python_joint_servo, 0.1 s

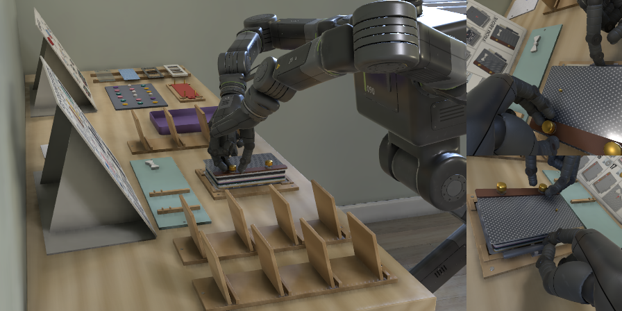R joints 89 67 -91 128 -93 42 -161, 380 -130 17, -21 24 -95, 69 72 3, 0, tips 32 78 94, 29 110 121, 5 40 64, -10 37 59, -22 38 55. L joints 123 33 -120 120 69 -39 53, 450 35 49, 0 1 -100, -70 71 1, 21, tips 15 -29 124, 24 -65 125, 6 -65 125, -10 -40 66, -22 -40 59. Torso joints 190. Base. Camera 825 1295 531, -27 -90 -33, -96 29 0
right.servo_j([1.551, 1.165, -1.593, 2.235, -1.625, 0.741, -2.817])
right.gripper.move(0.000)
right.move_thumb(0.032, 0.078, 0.094)
right.move_index(0.029, 0.110, 0.121)
right.move_middle(0.005, 0.040, 0.064)
right.move_ring(-0.010, 0.037, 0.059)
right.move_little(-0.022, 0.038, 0.055)
left.servo_j([2.153, 0.582, -2.099, 2.096, 1.206, -0.683, 0.932])
left.gripper.move(0.021)
left.move_thumb(0.015, -0.029, 0.124)
left.move_index(0.024, -0.065, 0.125)
left.move_middle(0.006, -0.065, 0.125)
left.move_ring(-0.010, -0.040, 0.066)
left.move_little(-0.022, -0.040, 0.059)
torso.move(0.190)
base.move(0.000, 0.000, 0.000)

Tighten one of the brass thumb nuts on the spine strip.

right.servo_j([1.549, 1.158, -1.600, 2.229, -1.631, 0.755, -2.809])
right.move_index(0.026, 0.103, 0.124)
left.servo_j([2.081, 0.529, -1.998, 2.148, 1.021, -1.006, 1.428])
torso.move(0.191)
